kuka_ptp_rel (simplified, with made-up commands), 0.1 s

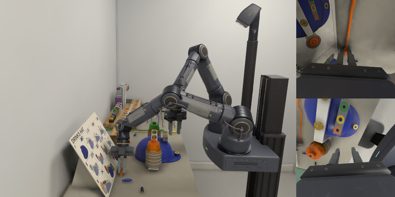R joints -43 41 2 103 -20 53 123, 355 62 179, 1 0 -100, -90 -44 0, 38. L joints -8 74 -3 55 -47 67 -55, 621 201 17, -1 44 -90, -100 -3 0, 12. Torso joints 528. Base. Camera 442 1355 648, 4 -98 -22, -100 -5 2

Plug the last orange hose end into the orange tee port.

R: PTP_REL {A1 0.89, A2 1.16, A3 -1.09, A4 -2.61, A5 -0.16, A6 1.11, A7 -0.33}
R: GRIP(35.0)
L: PTP_REL {A1 0.35, A2 -1.60, A3 -0.02, A4 0.84, A5 0.04, A6 0.26, A7 -0.84}
L: GRIP(0.0)
